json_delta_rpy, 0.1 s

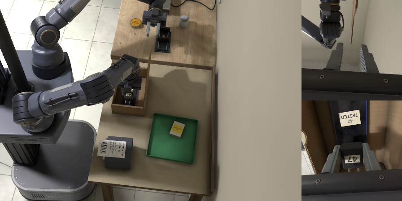R 441 28 63, 0 0 -100, 100 -9 0, 37. L 538 227 257, -9 -100 0, 100 -9 0, 30. Base. Camera 484 -950 1530, 3 54 -84, 100 1 5

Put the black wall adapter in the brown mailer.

{"right": {"position": {"x": 0.1, "y": -0.3, "z": -7.9}, "rotation": {"roll": -0.1, "pitch": 0.1, "yaw": 0.0}, "grip": 0.29}}
